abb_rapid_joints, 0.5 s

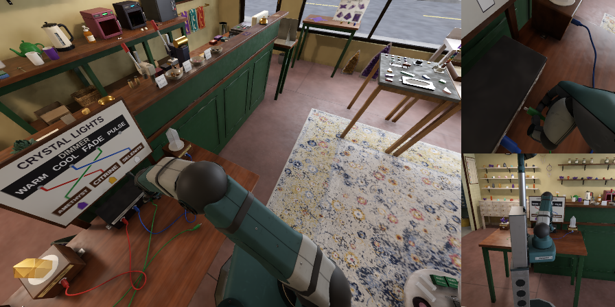R joints -74 52 83 33 102, 205 625 851, -49 44 -75, 75 -24 -62, 2, tips 18 34 106, 19 56 108, 7 45 63. Torso joints 626. Base. Camera 13 192 1577, 60 16 -78, 25 -97 0
MoveAbsJ [-74.3,51.5,82.9,32.9,101.6], vmax, fine, tool0;
g_MoveTo 1.5;
Set_thumb [17.9,33.8,106.3];
Set_index [18.9,55.7,108.3];
Set_middle [6.7,44.9,63.0];
Set_torso [626.5];
Set_base [0.0,0.0,0.0];

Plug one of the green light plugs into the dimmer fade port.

MoveAbsJ [-74.3,52.1,81.9,33.3,101.7], vmax, fine, tool0;
g_MoveTo 0.0;
Set_thumb [17.9,35.4,105.2];
Set_index [19.2,50.7,105.1];
Set_middle [6.6,45.0,63.3];
